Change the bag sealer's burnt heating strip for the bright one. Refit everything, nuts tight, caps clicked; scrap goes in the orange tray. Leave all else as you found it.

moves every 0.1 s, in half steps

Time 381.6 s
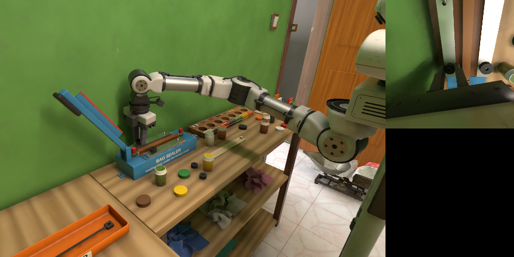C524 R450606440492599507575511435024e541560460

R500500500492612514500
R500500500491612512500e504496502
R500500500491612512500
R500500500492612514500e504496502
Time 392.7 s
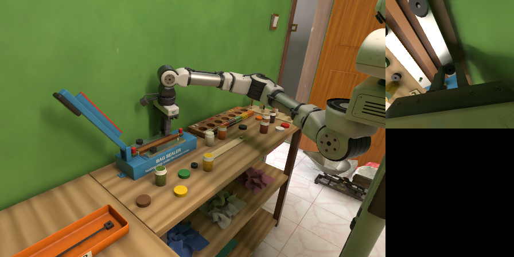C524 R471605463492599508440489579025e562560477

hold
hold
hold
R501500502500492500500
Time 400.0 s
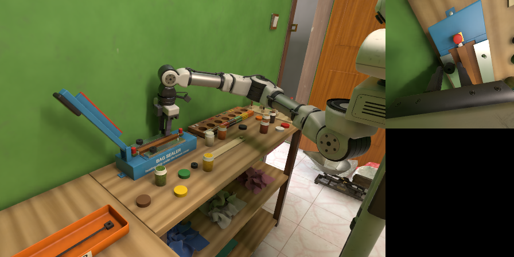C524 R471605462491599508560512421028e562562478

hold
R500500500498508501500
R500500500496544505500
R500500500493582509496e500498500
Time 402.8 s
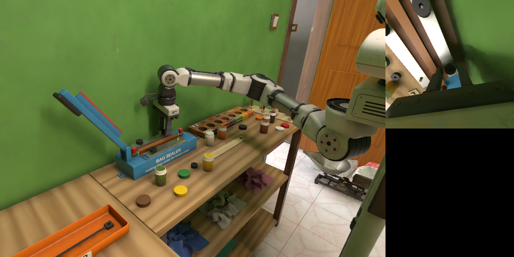C524 R471605462491599508435488575035e562560477

R500500500508408490500e500500500
R500502500510388489500
R498500501510386489500e500500500
R498500501509386488500
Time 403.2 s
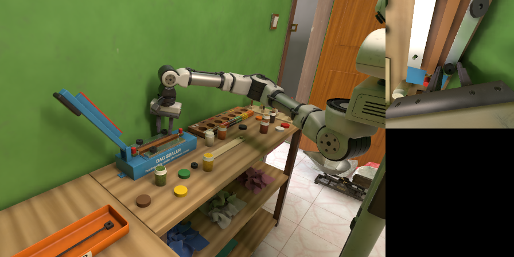C524 R471605462491599509400491502035e563561478

R500500500509386488500e500502500
R500500500510386489500
R501500502510384489500e503496501
R500500500512384488500
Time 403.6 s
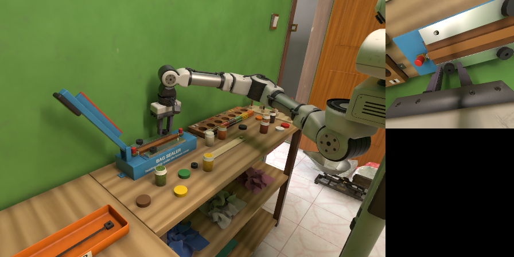C524 R471605463491599508434500424035e563561478

R500500500512386488500
R500500500509386488500e497502499
R500500500509386488500
R500500500510386489500
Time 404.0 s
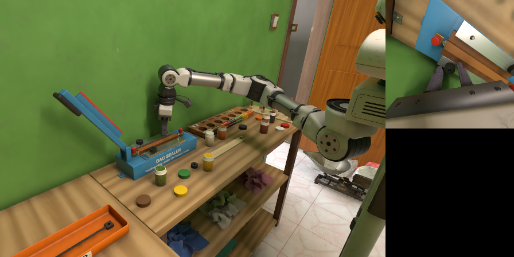C524 R471605462491599508515509402035e563562478

R499500498510384489500e500500500
R500500500509384488500
R500500500510386489500e500498500
R500500500510386489500
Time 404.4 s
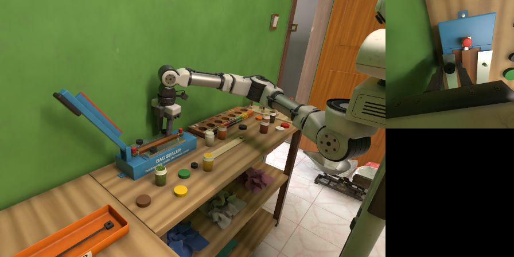C524 R471605462491599508585512449035e562562478

R501500502510392489487
R500500500508432493500
hold
hold
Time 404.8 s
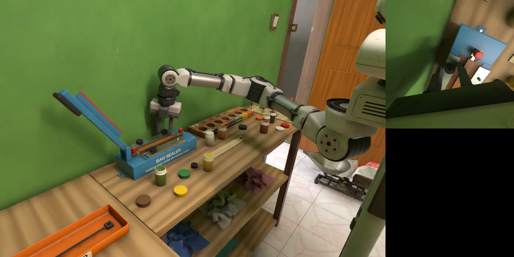C524 R471605462491599508599510487027e562563478

hold
hold
R500500500498508501500e503496501
R500500500496548505496e502490499
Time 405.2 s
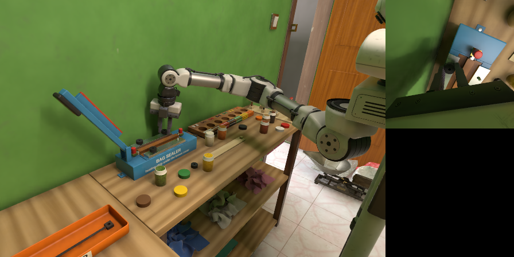C524 R471605462491599508598510480024e562563478

R500500500492590510500
R498500501491610512500e503498501
R500500500489614513500
R500500500489616513500e504500502
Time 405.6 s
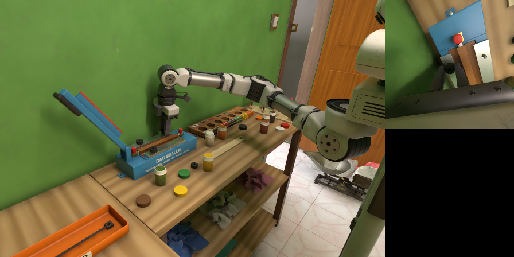C524 R471605462491599508551511415025e562562478

R500500500491616512500
R500500500491614512500e500494500
R500500500491614512500
R500500500491616512500
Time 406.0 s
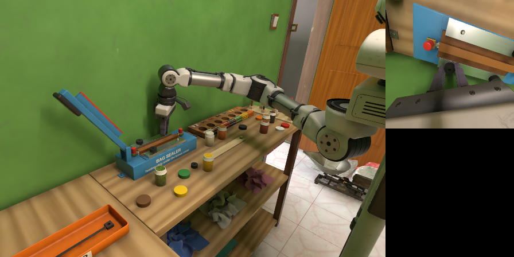C524 R471605463490599509467505406024e563561478

R500502500490616511500e499496498
R499502498488614512500
R499500498489614513500e500496500
R499500498491614512500
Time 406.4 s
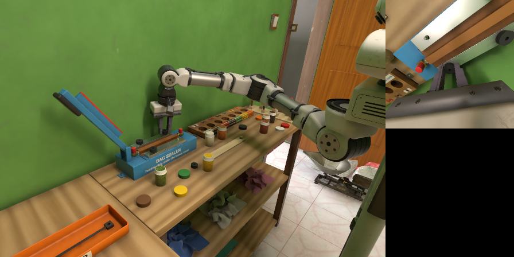C524 R471605463492599509407495464024e562561477

R499500498489614513500e500496500
R499500498488616514500
R499500498488616514500e504500502
R499500498489614513500
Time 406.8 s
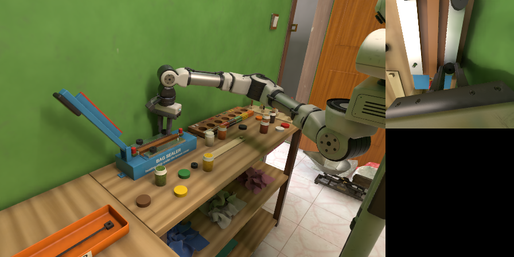C524 R471605463492599508413489548025e562560477

R499500498492606514500e504500502
R499500498496568509500
hold
R499500498499504503500
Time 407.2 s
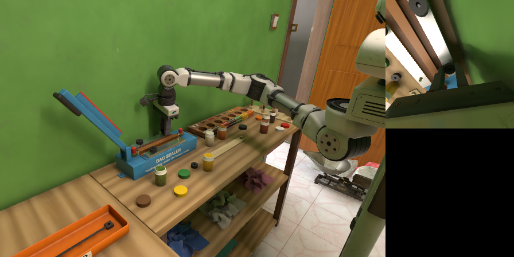C524 R471605463492599509440488579025e562560477

hold
hold
R499500498500498500510
hold
hold
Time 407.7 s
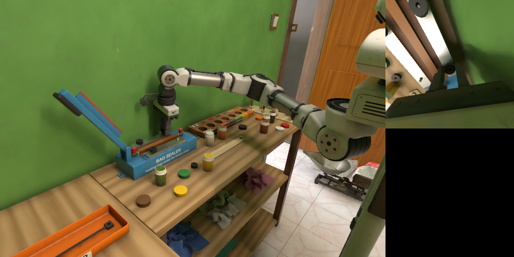C524 R471605462492599509440488579034e562560477

hold
R501500502500492500500
R501500502504452495500e503498501
R500500500508408490500
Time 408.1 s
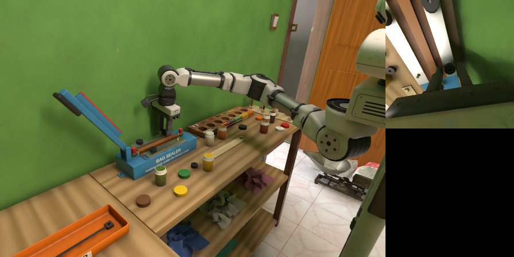C524 R471605463492599509422488562035e563560477

R500500500510388489500e500500500
R498500501510386489500
R500500500510386489500e501502502
R500500500509386488500
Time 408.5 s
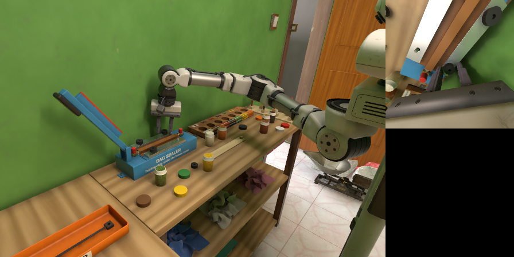C524 R471605462491599509402493480035e563561478

R500500500509386488500e500502500
R500502500509384488500
R500500500510384489500e500498500
R500500500510386489500
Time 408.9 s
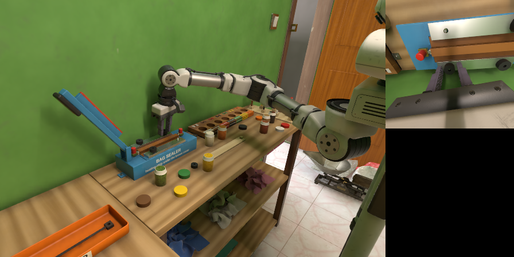C524 R471605463490599508452503412035e563561478

R500498500510386489500
R500500500510386489500e501504502
R500500500510384489500
R500500500512384488500e499496498
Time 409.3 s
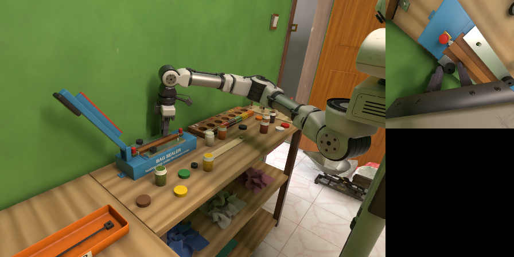C524 R471605463490599508536511407035e563562478

R500500500512386488500
R500500500509386488500e497502499
R500500500509386488500
R500500500510392489486e500500500
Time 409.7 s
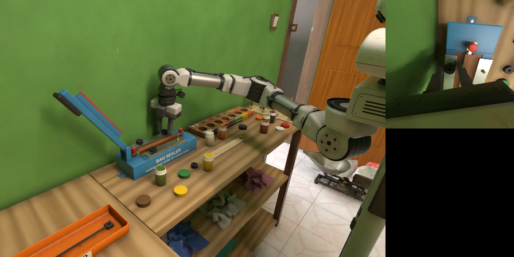C524 R471605463491599508594511468035e562563478

R500502500506432494500
R500500500
hold
R500500500502500499500
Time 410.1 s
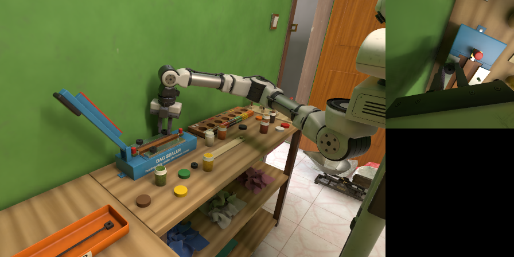C524 R471605463491599508599510487024e562563478

hold
R500500500498508501500
R500500500494548506500e503496501
R500500500492590510500
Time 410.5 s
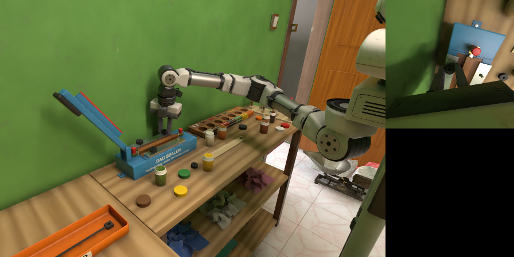C524 R471605463492599508592511463025e562562478

R500500500491610512500
R500500500491616512500e503496501
R500500500491616512500
R500500500491614512500e503494501
